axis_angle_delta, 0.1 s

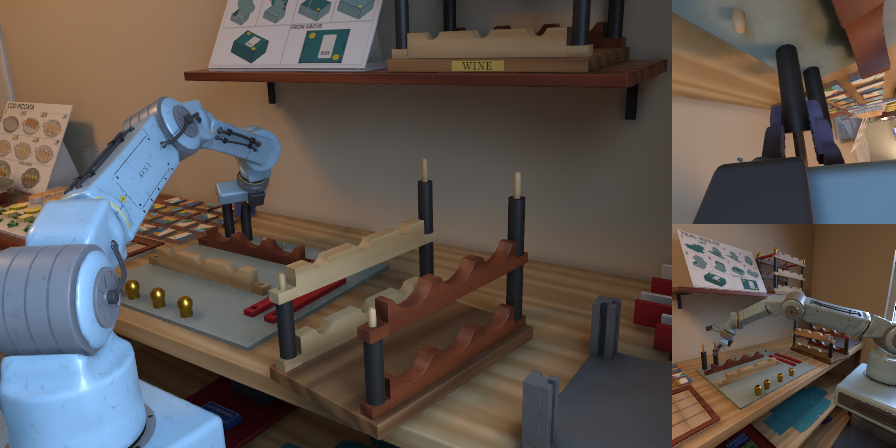R 744 406 81, 28 50 -82, -87 50 0, 22. Camera -258 -655 492, 74 60 -30, 61 -79 -6

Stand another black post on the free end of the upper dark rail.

position: 0.0 0.0 0.5; rotation: 0.42 -0.85 0.33 0.1; gripper: 0.0
